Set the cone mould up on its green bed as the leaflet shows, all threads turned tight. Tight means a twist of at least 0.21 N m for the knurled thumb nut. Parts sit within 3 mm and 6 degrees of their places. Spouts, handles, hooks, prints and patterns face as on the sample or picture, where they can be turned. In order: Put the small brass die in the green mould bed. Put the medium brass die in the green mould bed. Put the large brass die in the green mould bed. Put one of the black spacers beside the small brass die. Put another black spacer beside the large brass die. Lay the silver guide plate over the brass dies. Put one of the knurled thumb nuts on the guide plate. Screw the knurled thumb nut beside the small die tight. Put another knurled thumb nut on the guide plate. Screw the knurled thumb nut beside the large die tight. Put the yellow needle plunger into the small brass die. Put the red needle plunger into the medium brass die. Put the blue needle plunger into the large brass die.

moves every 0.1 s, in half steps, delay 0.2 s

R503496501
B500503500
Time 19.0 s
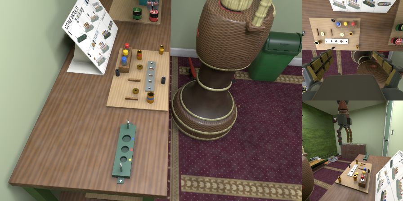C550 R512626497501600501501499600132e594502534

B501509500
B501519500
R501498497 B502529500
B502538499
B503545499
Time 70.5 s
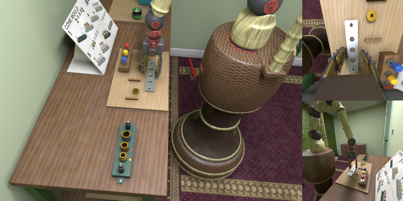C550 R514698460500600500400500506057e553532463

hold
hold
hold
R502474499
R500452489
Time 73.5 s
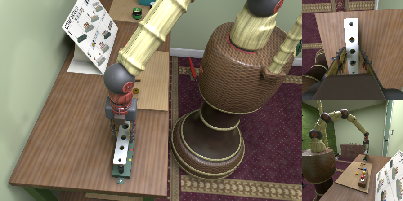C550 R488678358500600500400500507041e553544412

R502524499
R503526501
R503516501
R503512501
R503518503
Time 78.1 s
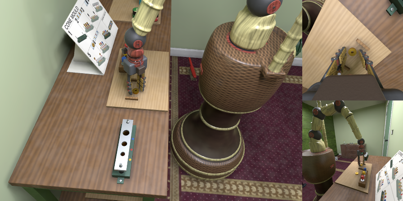C550 R496701432500600500421500439036e546540447

hold
hold
hold
R501474497500498500500
R503448490500496500500
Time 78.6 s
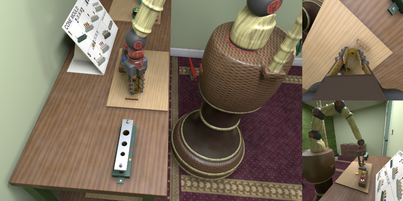C550 R496701432500600500421500439028e546540447

R499426466498486501500
R500422440500472500500
R495432412500460500500
R493448397499454498500
R492466389499452498500
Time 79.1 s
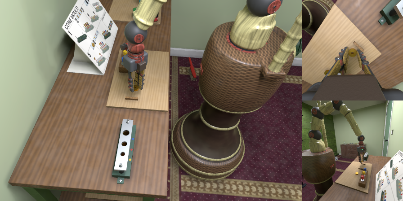C550 R495685421499600500433500425028e554531443

R492474387498450501500
R493482386498450501500
R495486386498450501500
R495488384498450501500
R495488384498448501500
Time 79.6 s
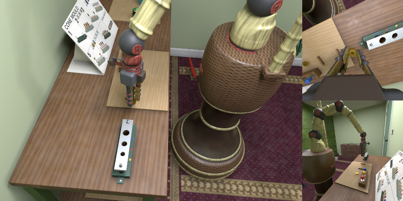C550 R494679393500600501468501405028e556533428

R493488384497448499500
R493488386497450499500
R493488386498450501500
R493488386496450501500
R496492392498452501500
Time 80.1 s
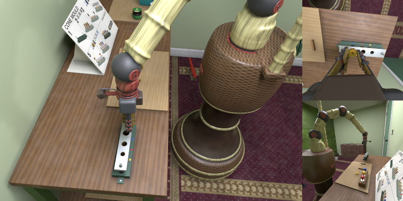C550 R492677362501600501514501401028e555542413

R496500403498456501500
R496514431498468501500
R499522464496482501500
R501516491
R503502501
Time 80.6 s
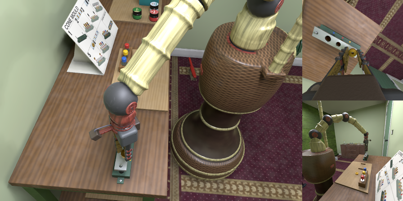C550 R490679338500600501550501413028e553553401

hold
hold
R491502495
R480506488
R480508488
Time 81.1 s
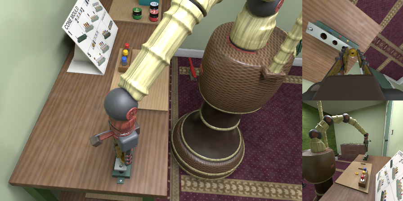C550 R490681337500600500551500414028e553554401

R489508494500500500500
R496508500
R501508504
R503510503
R503514501
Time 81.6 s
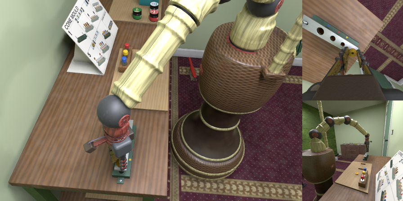C550 R486684335500600500551500414028e551559399

R503510501
hold
hold
R501500502500550500500
R501500502500600500500
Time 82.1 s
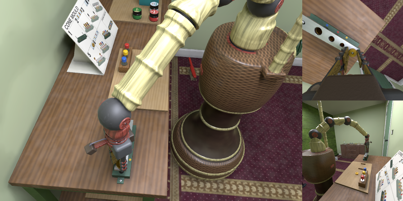C550 R487686334500600500551500414028e550561399

R501500502500622500500
R503500501497622499500
R503500501497624499500
R503500501499624498500
R503500501500624500500
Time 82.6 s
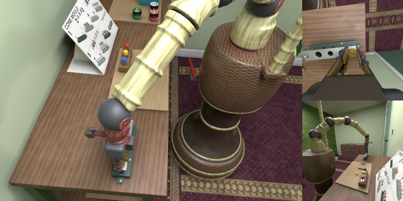C550 R486686335500600500465500406028e550561399

R503500501500624500500
R503498501497624499500
R503498501497624499500
R503498501498626501500
R503498501500626500500
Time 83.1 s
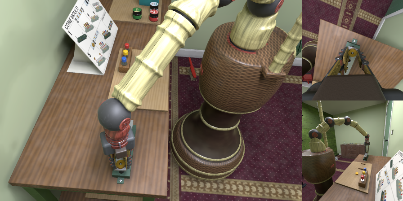C550 R486686335500600500400500490028e550561399

R503498501497624499500
R503498501497624499500
R501498502497624499500
R501498502497624499500
R501498502498624501500
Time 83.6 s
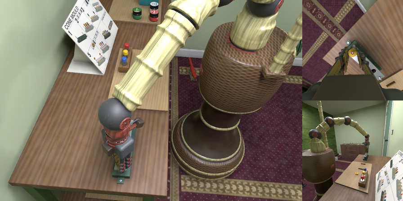C550 R487687335500600500448500586028e550561398

R501498502500624500500
R501498502497624499500
R501498502498624501500
R501498502500624500500
R501498502500624500500
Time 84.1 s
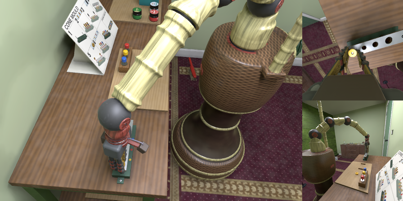C550 R487687335500600500563500578028e550561399

R501498502498626501500
R501498502498626501500
R501498502498624501500
R501498502500616500512
R501498502500574500500
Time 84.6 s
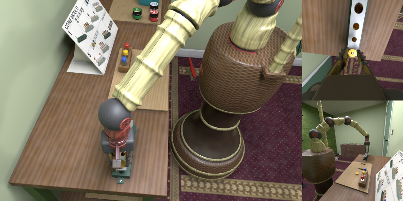C550 R487687335500600500599500488028e550561398

R501498502500530500500
hold
hold
hold
R503494503498492501500
